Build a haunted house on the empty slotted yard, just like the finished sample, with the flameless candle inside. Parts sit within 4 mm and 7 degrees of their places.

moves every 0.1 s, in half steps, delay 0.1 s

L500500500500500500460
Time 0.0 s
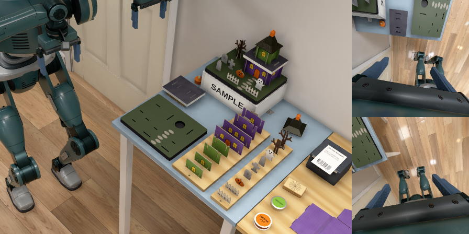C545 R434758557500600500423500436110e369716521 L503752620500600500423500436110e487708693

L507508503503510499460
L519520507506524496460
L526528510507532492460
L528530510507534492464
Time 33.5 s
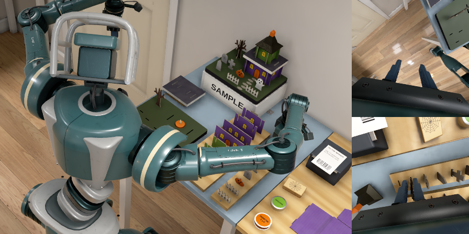C545 R625819538500600500431500427011e597750469 L471781628500600500499500400048e404750604

hold
R500498500
R500484500
R497466501
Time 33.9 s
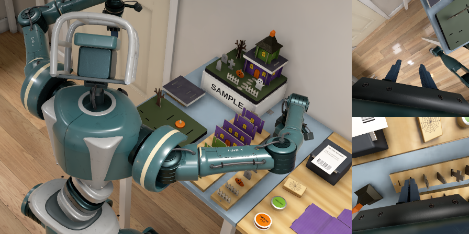C545 R625819538500600500431500427003e597749469 L471781628500600500499500400048e404750604

R489442507500488500500
R476426512500476500500
R450434526499468502500
R425450540499464502500
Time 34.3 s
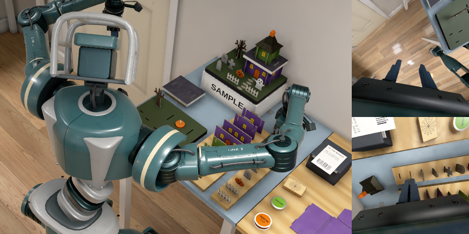C545 R623807539500600500438500422003e597745468 L471781628500600500499500400048e404750604

R410470547500462500500e494476528
R405480550500462500500
R405484550500462500500
R405486550500464500500
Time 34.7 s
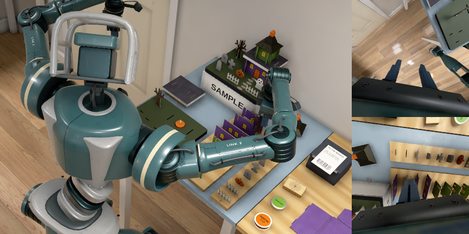C545 R604799549500600500462500407003e595741474 L471781628500600500499500400048e404750604

R405484550499464502500
R405486550499462502500
R404486552502462501500e478484558
R406486550502464501500e474482559
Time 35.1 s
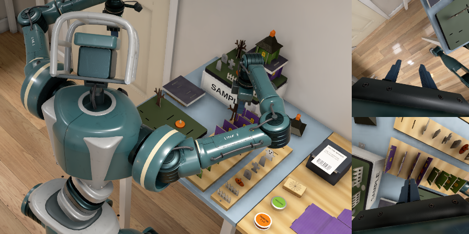C545 R583796559500600499490499400003e592738485 L471781628500600500499500400048e404750604

R406484550500462500500
R405484550500462500500
R405484550500462500500
R406486550500464500500
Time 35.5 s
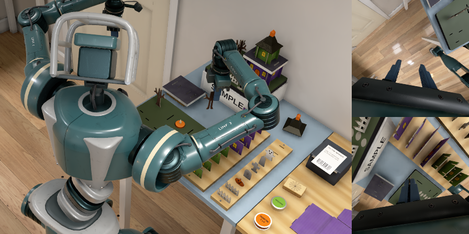C545 R562793570500600500519500402003e585735499 L471781628500600500499500400048e404750604

R405486550500464500500
R403484549502462501500
R405484550502462501500e438490562
R406486550500462500500
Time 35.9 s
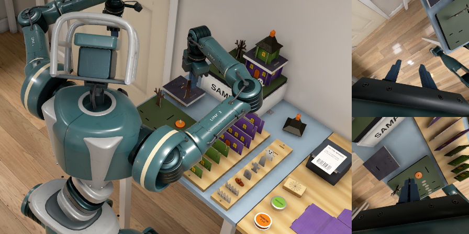C545 R541789581500600500545500411003e574734514 L471781628500600500499500400048e404750604

R412494548500464500500
R418506542501468503500
R444520530502478501500
R470528517502486501500
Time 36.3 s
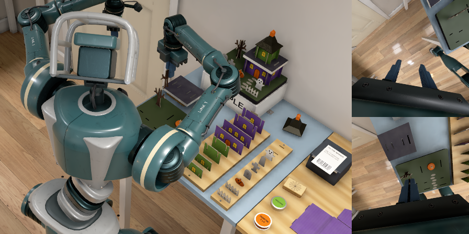C545 R521788591500600500568500426003e559734526 L471781628500600500499500400048e404750604

R489520507
R499506502500498500500
hold
hold
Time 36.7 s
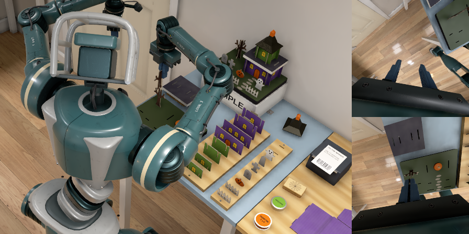C545 R517792593500600500572500431003e556737529 L472781628500600500499500400048e404750604

R504504501
R507508505
R505510504
R501514503
